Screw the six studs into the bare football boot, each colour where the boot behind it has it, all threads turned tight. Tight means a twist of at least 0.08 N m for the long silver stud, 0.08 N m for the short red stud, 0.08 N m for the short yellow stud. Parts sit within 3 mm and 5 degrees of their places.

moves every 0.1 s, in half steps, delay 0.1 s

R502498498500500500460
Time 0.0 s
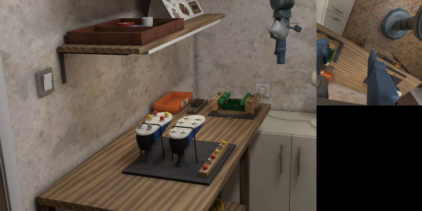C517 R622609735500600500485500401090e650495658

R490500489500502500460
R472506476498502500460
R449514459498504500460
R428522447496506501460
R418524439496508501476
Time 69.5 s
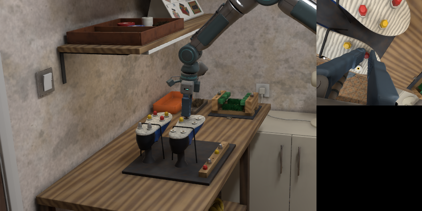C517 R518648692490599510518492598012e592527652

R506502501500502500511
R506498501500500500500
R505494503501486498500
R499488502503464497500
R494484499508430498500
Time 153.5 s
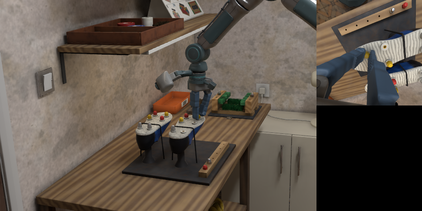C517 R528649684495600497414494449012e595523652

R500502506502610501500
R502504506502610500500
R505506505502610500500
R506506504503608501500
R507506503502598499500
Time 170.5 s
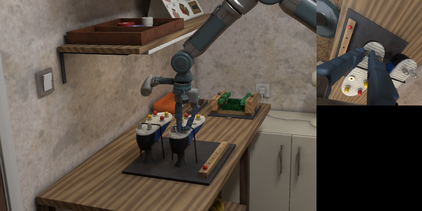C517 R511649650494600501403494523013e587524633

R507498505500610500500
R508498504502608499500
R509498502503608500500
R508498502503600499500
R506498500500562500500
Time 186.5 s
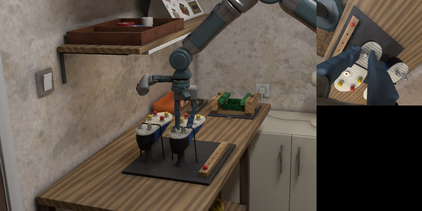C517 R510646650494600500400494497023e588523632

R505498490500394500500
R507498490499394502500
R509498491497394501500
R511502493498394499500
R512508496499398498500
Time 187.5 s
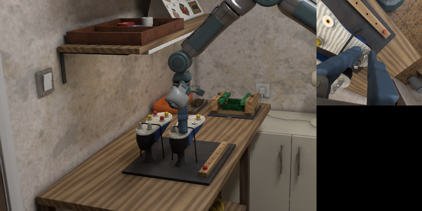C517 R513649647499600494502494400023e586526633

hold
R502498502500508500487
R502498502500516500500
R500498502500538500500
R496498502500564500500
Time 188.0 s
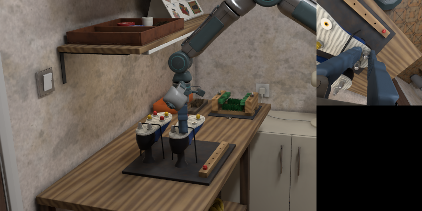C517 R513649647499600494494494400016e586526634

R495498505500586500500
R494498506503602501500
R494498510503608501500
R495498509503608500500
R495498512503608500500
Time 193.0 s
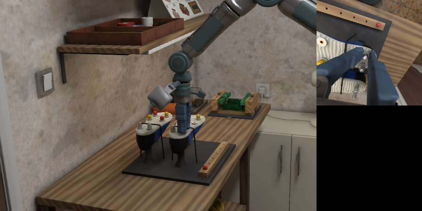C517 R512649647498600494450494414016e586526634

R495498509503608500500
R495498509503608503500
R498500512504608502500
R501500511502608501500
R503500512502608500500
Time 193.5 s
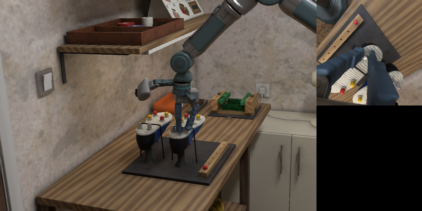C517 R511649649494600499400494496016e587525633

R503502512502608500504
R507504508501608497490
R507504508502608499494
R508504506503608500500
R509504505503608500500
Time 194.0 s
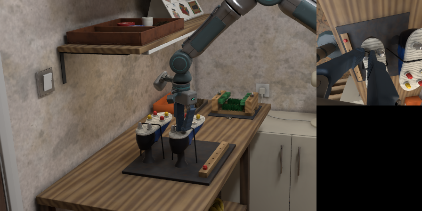C517 R512649651497600504444495582014e586525632

R510504503502600501504
R508504500502564501500
hold
R502506498500506498500
hold
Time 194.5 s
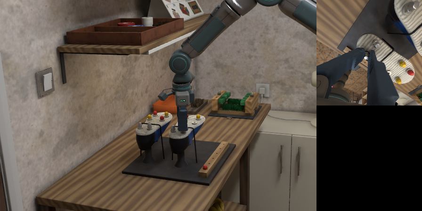C517 R513648652499600506497494600013e586525632

hold
R502504500500502500510
R502502500500498500500
R500498502500484500500
R498492504500466500500
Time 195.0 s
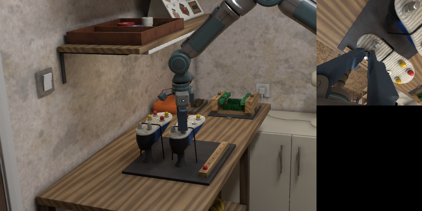C517 R513648652500600506495494600013e586526632

R496486502500440502500
R494484501500416502500
R495492495500406500500
R494504493500408500500
R498512492499426502500
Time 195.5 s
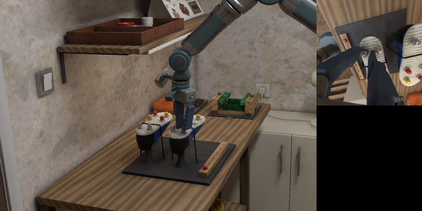C517 R511647652496600505433494574023e587524632

R504514493499448501500
R506508495498472501500
hold
R503498498500500500500
hold
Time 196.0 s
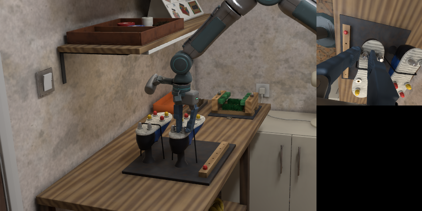C517 R511649651494600503413494548023e586525632

hold
R500492500
R498488501500506500500
R499488503500534500500
R505494504500560500500
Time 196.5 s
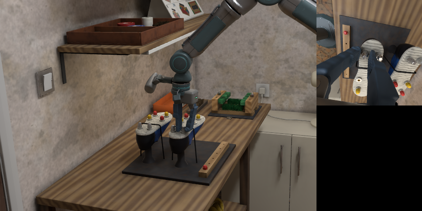C517 R511648651495600503415494553023e587525632

R506504501500544500500
R506508497500516500500
R505504497
R504500498
hold
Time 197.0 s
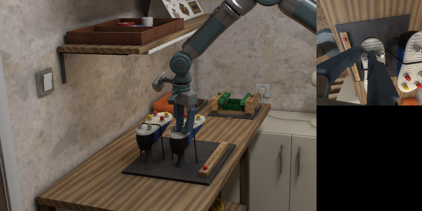C517 R511649651496600504432494573023e586525632

hold
R503498500500500500485
hold
hold
hold
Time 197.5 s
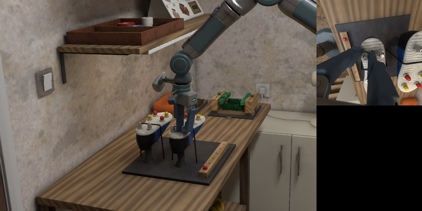C517 R511649651496600504432494573017e586525632

hold
hold
hold
hold
hold
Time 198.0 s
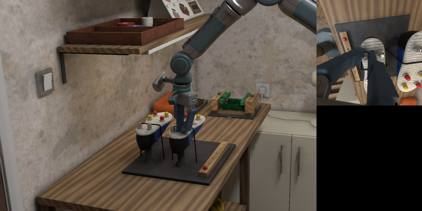C517 R511649651495600505432493573016e586525632

hold
hold
hold
hold
hold
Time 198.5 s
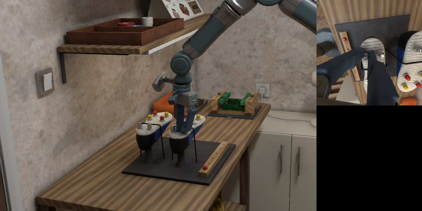C517 R511649651495600505432493573016e586525632

hold
hold
hold
hold
hold
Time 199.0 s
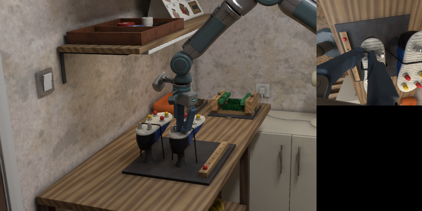C517 R511649651495600505432493573016e586525632

hold
hold
hold
hold
hold
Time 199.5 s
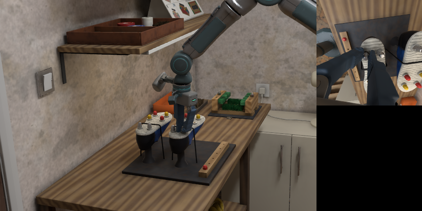C517 R511649651495600505432493573016e586525632

hold
hold
hold
hold
hold
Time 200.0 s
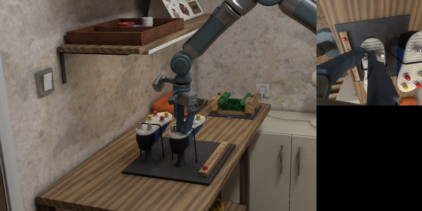C517 R511649651495600505432493573016e586525632

hold
hold
hold
hold
hold
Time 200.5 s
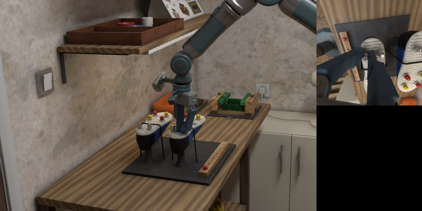C517 R511649651495600505432493573016e586525632

hold
hold
hold
hold
hold
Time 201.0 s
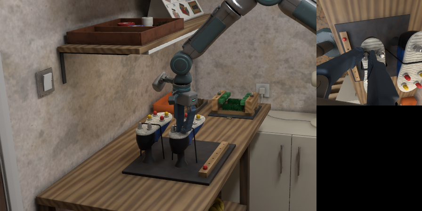C517 R511649651495600505432493573016e586525632

hold
hold
hold
hold
hold
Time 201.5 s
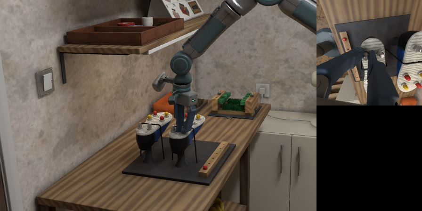C517 R511649651495600505432493573016e586525632

hold
hold
hold
hold
hold
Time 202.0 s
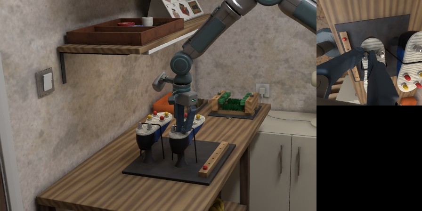C517 R511649651495600505432493573016e586525632

hold
R501500498
R503504497500504500500
R504506498500512500500
R504506498498524499500
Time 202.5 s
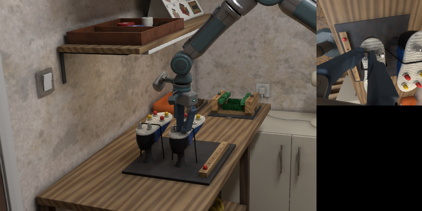C517 R511649651495600505433492574016e586525632

R504506498498534496500
R506506499500538497500
R506506499500536500500
R505506498498534499500
R506506496499530497500
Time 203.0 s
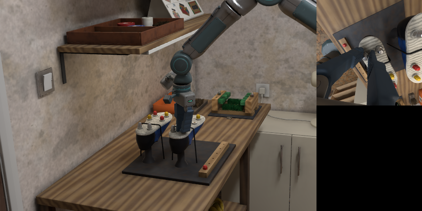C517 R512649652496600506457492590016e586525632

R506508496499526497500
R506508496499518497500
R505508495499510498500
hold
hold
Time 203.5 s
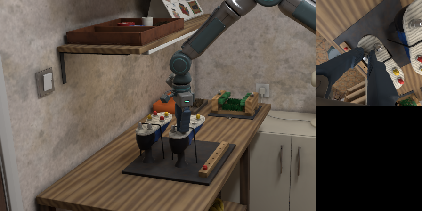C517 R512649652497600507471492595016e586526632

hold
hold
hold
R505502497496502499510
R504498499496502499507
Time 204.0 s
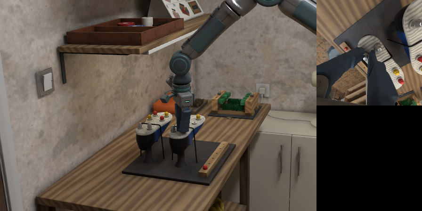C517 R512649652497600507471493596016e586526632

hold
R504500499500500498500
hold
R502496499500500500500
hold
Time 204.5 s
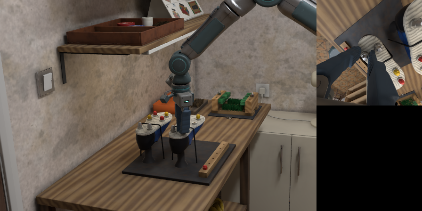C517 R512649652498600506472493596023e586526632

hold
hold
R502484499500498500500
R505468497500488500500
R512454486500450500500
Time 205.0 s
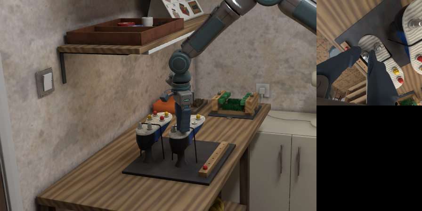C517 R512647652498600506470494595023e586525632

R522448475500410500500
R533462458500394500500
R546484444500390500500
R552498439499390499500
R552504440497390499500
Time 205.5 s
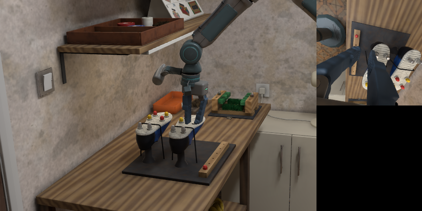C517 R520639642494600503408493538023e595514628

R544528451497390499500
R532552466498390500500
R518570479498392500500
R509574490498392499500
R509578496498398499500
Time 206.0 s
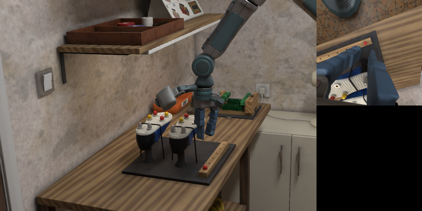C517 R529652632495600497420494440023e594514625

R508578497498412499500
R506566498498448501500
R503548498498482501500
R503524501
hold
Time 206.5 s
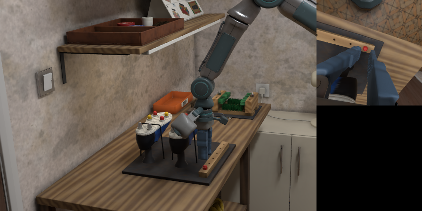C517 R530670631498600494462494408023e584526627

hold
hold
R504518498
R504538500
R503542501
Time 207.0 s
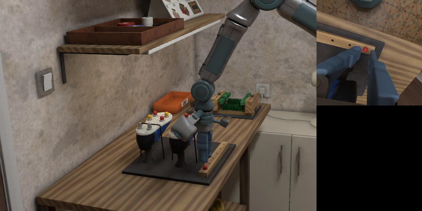C517 R530673631498600494461494408023e583528627

R501530502
R504520503
R504512503
R503506501
R502504499
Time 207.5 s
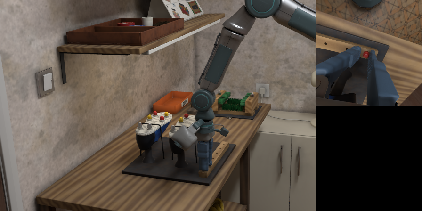C517 R530680632498600494461494408023e579534628

hold
hold
R502504499500500500487
hold
hold
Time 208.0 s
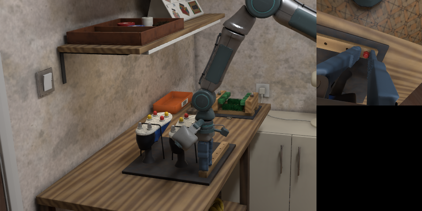C517 R530680632497600494461494408020e579534628

hold
R502498499500500500497
R502488499500500500497
R502458499500500500497
R503420501
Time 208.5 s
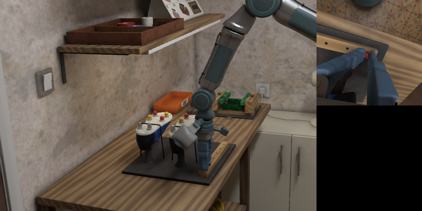C517 R530678632497600494461494408012e580533628

R504404500500480500500
R505410502500444500500
R507422501501416497500
R507426502500402498500
R507430510500396498500
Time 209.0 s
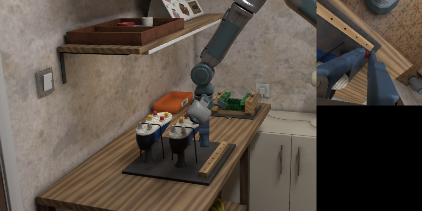C517 R531657632499600494497494400012e590519626

R507434523500394498500
R505446542501394498500
R501460558498396499500
R500476569499396499500
R498488574502394499500
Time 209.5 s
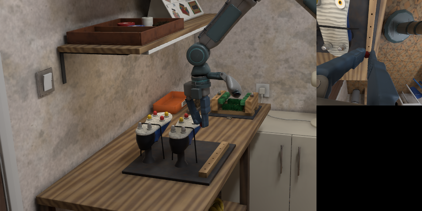C517 R531641642505600496588494452012e597513629

R496494575502394499500
R496496575502394500500
R495500576502394500500
R492502574502394500500
R492506567502404501500
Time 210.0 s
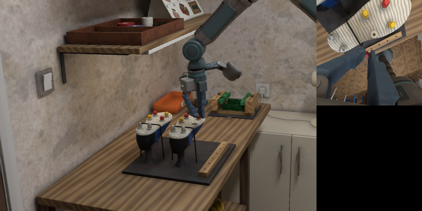C517 R530641663505600502587494549012e596515637

R492506554502422501500
R496504534501448501500
R500500513501476502500
hold
hold
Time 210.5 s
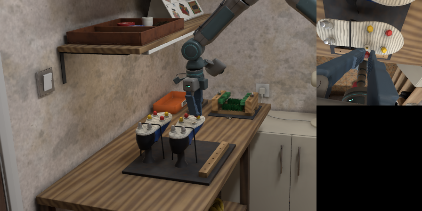C517 R528642674503600505551495586012e595518643

hold
hold
hold
R502498496
hold
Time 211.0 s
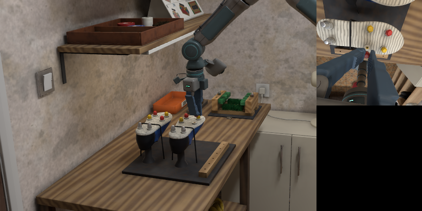C517 R528642674503600505552494586012e595518643

hold
hold
R495508503
R488520508
R490520507
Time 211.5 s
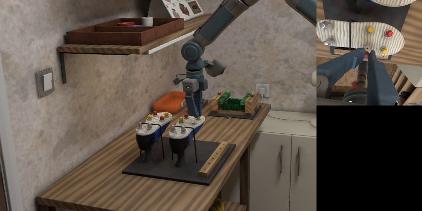C517 R528643674503600505552494585012e595519643

R496512501
R503508498
R503506498
R502506499
R502504499
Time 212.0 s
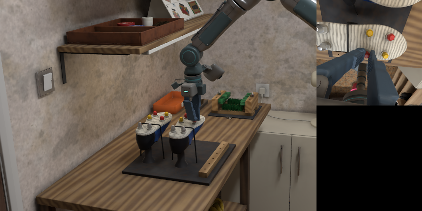C517 R526647675503600505552494585012e592522644

R501502497
hold
hold
R504502495500550500500
R506502494500600500500
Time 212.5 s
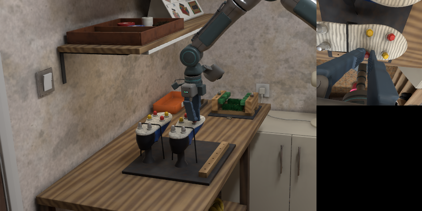C517 R526648675503600505555494583012e592522644

R505502490500618500500
R504502491500618500500
R502502490500620500500
R500502490500620500500
R499502490500618500500
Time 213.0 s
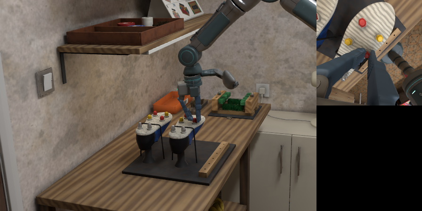C517 R527648673506600500599494488012e591524645

R497502490500618500500
R495502491500618500500
R495502491498618501500
R495502494500620503500
R493502495500620500500
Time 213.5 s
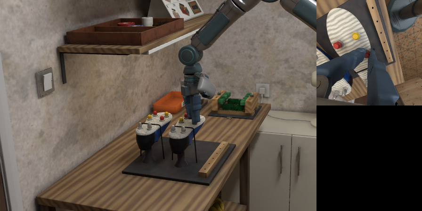C517 R526648671502600495533494406012e592524646

R492502497500618500500
R494502498500618502500
R494502500501618502500
R494502501501618502500
R497502503501618502500
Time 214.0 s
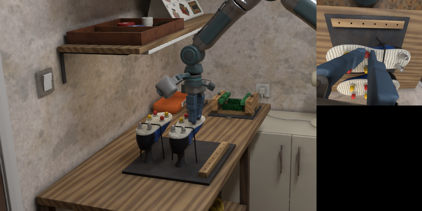C517 R524648672497600495438494422012e593523646

R498502503502618501500
R500502504502620501500
R501502504502620502500
R502502504502618502500
R505502503502618499500
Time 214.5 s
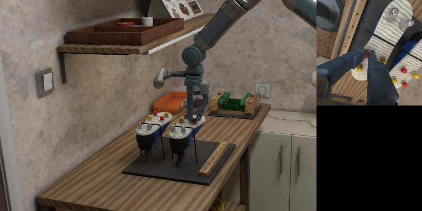C517 R523648674494600502406494532012e593521645

R505502502502618499500
R507502502501618502500
R507502500502618501500
R507502499502612501500
R505502497502570500500
